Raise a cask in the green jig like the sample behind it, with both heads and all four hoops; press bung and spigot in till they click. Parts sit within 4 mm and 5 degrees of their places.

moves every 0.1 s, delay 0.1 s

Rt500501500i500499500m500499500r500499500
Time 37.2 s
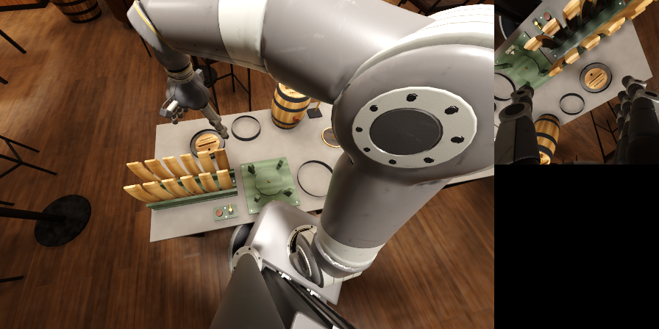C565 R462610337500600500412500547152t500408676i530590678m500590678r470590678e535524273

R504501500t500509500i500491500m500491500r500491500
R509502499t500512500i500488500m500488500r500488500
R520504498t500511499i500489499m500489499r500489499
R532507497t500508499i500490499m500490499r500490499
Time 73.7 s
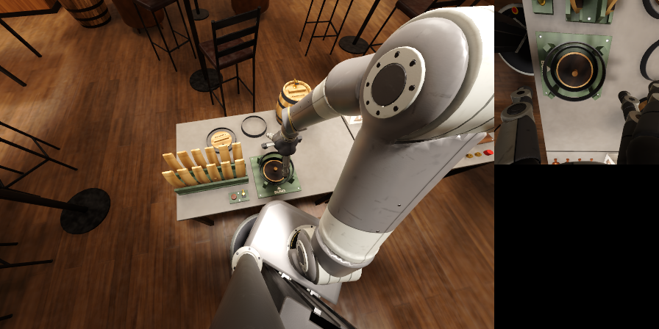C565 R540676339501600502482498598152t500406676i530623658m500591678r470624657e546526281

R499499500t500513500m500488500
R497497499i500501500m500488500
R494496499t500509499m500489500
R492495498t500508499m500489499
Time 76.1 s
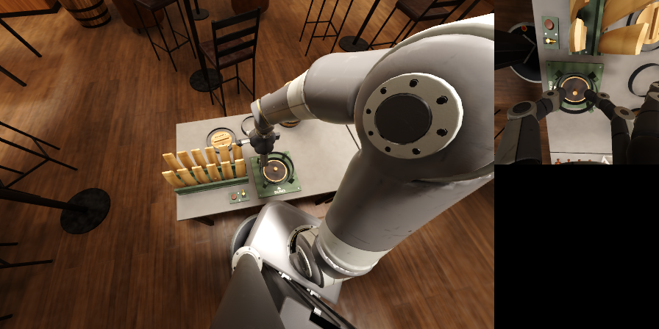C565 R515663334500600500482500598032t500468676i530625657m500523677r470625657e540522271

R493489498t500511497i500497503m500487496r500497502
R493489498t500519495i500493506m500475491r500494505
R493489499t500499501i500495504m500505502r500496503
R493489499t500497502i500502498m500513504r500503497
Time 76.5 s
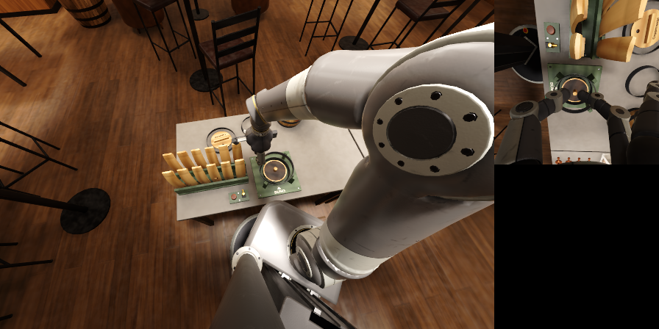C565 R511658333500600500482500598005t500479673i530621661m500507672r470621660e540521268

R492490499t500493503
R492492498i500505496
R490494498m500503501
R489497497
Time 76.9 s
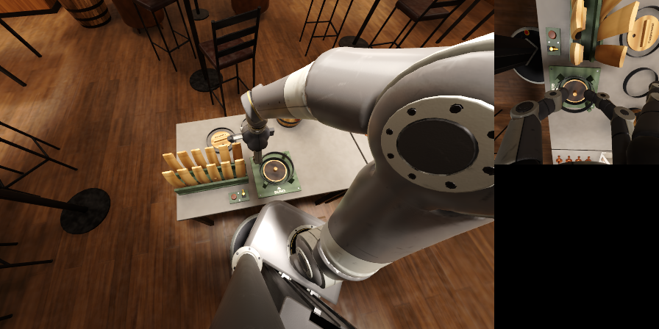C565 R508654333500600500482500598027t500473676i530625657m500524678r470624657e540521265

R488499497
R487500497
R487500498
R487500498
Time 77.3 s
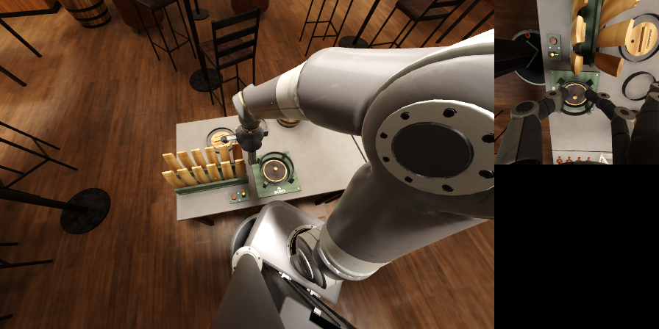C565 R502654332500600500482500598029t500473676i530625657m500525678r470624657e539521265

R487500497
R488500497
R487500497
R487500497
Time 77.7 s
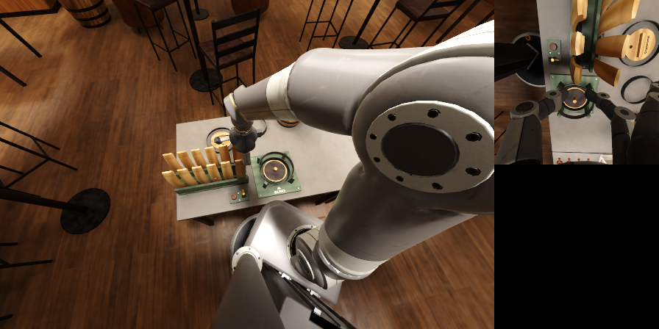C565 R497654331500600500482500598029t500473676i530625657m500525678r470624657e537521266

R489500498
R491499498
R494499499
R497500499
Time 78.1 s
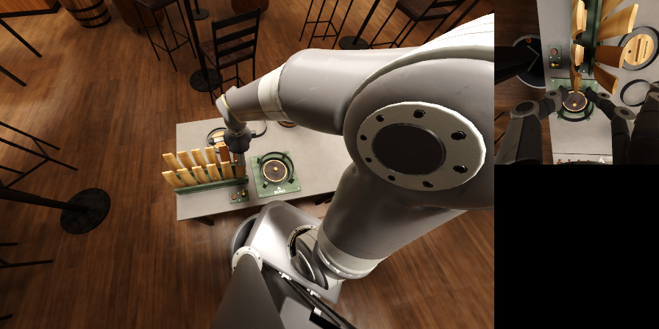C565 R492654330500600500482500598029t500473676i530625657m500525678r470624657e536522267

hold
hold
R500504500
R500508500
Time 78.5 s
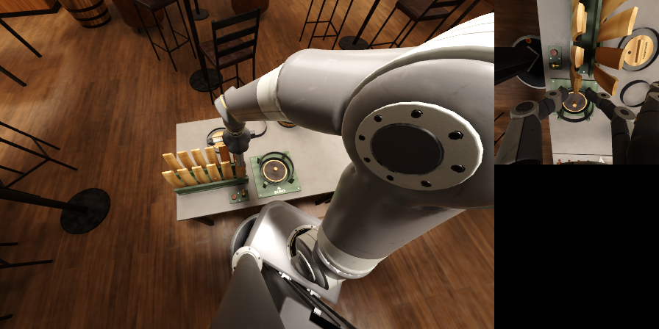C565 R491654330500600500482500598029t500473676i530625657m500525678r470624657e535522267

R500514500
R500519500t500504500m500496500
R500520500t500505500m500495500
R500516500t500505500m500495500
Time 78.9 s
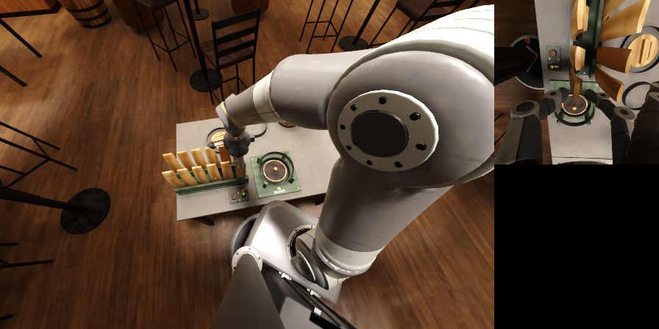C565 R491661329500600500482500598026t500474676i530625657m500524678r470624657e534523271

R501511499t500505500m500495500
R501506499t500505500m500495500
R500503500t500505500m500495500
Rt500505500m500495500
